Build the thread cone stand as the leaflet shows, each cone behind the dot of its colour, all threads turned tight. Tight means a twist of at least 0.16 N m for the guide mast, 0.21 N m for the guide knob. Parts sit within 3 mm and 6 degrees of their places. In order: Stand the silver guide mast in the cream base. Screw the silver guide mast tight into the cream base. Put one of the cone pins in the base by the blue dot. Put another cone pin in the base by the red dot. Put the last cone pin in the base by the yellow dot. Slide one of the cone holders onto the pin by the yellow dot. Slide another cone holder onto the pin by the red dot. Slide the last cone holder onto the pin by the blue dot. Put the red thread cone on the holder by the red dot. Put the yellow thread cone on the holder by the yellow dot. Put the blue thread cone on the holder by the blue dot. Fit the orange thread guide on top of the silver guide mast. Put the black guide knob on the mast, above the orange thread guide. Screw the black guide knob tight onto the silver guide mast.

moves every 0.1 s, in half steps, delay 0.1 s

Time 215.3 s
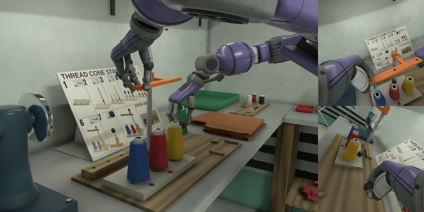C512 R519561487500600500413500451023t515527624i524565625m506566625r489543556e610502519 L489524413517595526583500444016t515470624i524439625m506439626r490458557e513483312

R482392473498456501500 Lr500499499
R474396459499456498500
R466406448499458498500
R459406438500458500500
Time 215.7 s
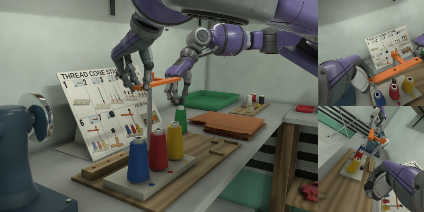C512 R514540480500600500432500427023t515527624i524565625m506566625r489543556e600495518 L489524413517595526583500444016t515470624i524439625m506439626r490457556e513484312

R458412436500458500500e414460464
R457410434500456500500e412456456
R456410432500456500500e409454446
R456418432500458500500
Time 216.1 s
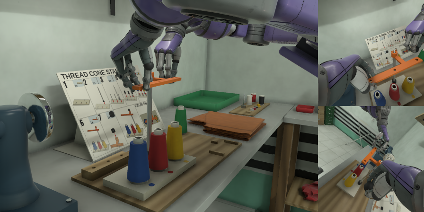C512 R506521466500600500458500409023t515527624i524565625m506566625r489543556e582487509 L489524413517595526583500444016t515470624i524439625m506439626r490457556e513484312

R454428429500460500500
R452446425500460500500
R455470431502466499500
R462490441500474500500
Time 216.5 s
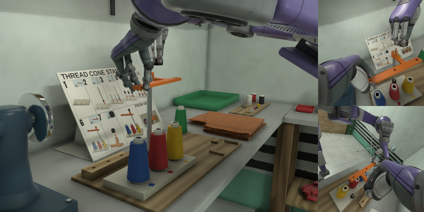C512 R496510452500600500484500401023t515527624i524565625m506566625r489543556e565481492 L489524413517595526583500444016t515470624i524439625m506439626r490457556e513484312

R476502465500484500500
R488506484
hold
hold
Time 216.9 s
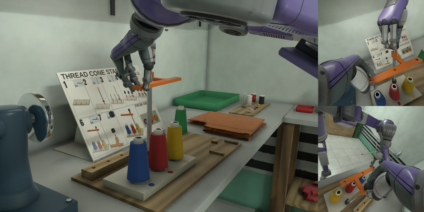C512 R493510447500600500492500400023t515527624i524565625m506566625r489543556e560480486 L489524413517595526583500444016t515470624i524439625m506439626r490457556e513484312

hold
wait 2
R500502500501500502500
R502504499
R502508499499500503500e507498510
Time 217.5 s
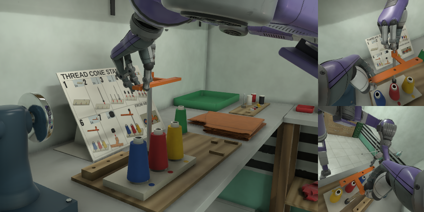C512 R493511447499600500491500400023t515527624i524565625m506566625r489543556e560481486 L489524413517595526583500444016t515470624i524439625m506439626r490457556e513484312

R501512502499500503500
R501512502
R500514500
R500510500
